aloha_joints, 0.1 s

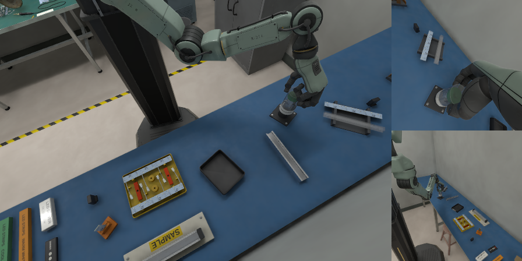R joints -67 37 76 -20 -93 34, 390 595 138, -12 -14 -98, 88 45 -17, 48, tips 19 21 149, 31 88 150, 8 88 150, -14 50 68. Torso joints 677. Camera 736 188 689, -48 2 -88, 22 97 -9
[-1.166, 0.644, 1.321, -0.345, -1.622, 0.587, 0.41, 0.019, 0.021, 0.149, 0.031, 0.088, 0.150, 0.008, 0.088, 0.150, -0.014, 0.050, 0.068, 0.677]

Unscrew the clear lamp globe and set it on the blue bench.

[-1.124, 0.611, 1.380, -0.194, -1.552, 0.254, 0.28, 0.021, 0.038, 0.146, 0.030, 0.079, 0.148, 0.008, 0.080, 0.148, -0.014, 0.051, 0.068, 0.677]
